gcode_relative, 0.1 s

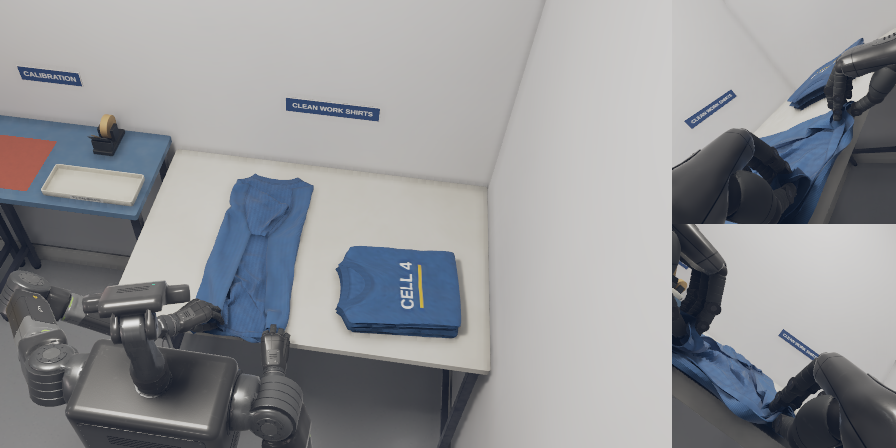R 404 -115 826, 77 15 -62, 61 11 79, 0, tips 13 41 123, 23 53 126, 4 56 128, -13 48 122, -28 49 109. L 410 41 837, 36 -35 -87, -62 61 -50, 0, tips 17 -46 121, 21 -59 126, 4 -53 124, -13 -50 122, -27 -52 109. Base. Camera -537 -375 2444, 65 6 -76, 14 -99 4

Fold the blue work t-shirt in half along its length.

T2 G91 G1 X-0.6 Y-1.3 Z-0.2 A-0.1 B-0.8 C0.0 S0.4
T2 M100 (thumb) -1.2 5.3 4.3
T2 M100 (index) 0.3 -3.4 1.6
T2 M100 (middle) 0.0 -1.4 1.7
T2 M100 (ring) 0.0 -1.2 0.1
T2 M100 (little) -1.1 -2.0 0.0
